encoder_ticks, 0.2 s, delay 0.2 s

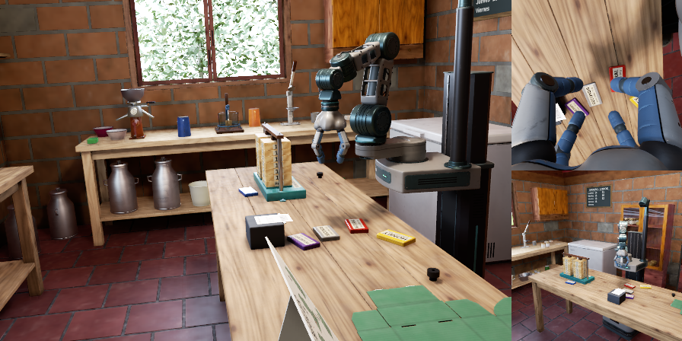R joints -18 -16 -22 139 0 63 -89, 390 169 243, 0 0 -100, -55 84 0, 65, tips 0 -42 157, 42 0 157, 0 42 158, -42 0 158. Torso joints 594. Base. Camera 713 1716 567, -4 -97 -22, -100 5 -5
1841,1862,1803,3626,2052,2764,1037,65,0,-42,157,42,0,157,0,42,158,-42,0,158,594,0,0,2048

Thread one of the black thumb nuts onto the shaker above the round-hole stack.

1713,1805,1917,3608,2054,2664,1066,65,0,-42,157,42,0,157,0,42,158,-42,0,158,594,0,0,2048
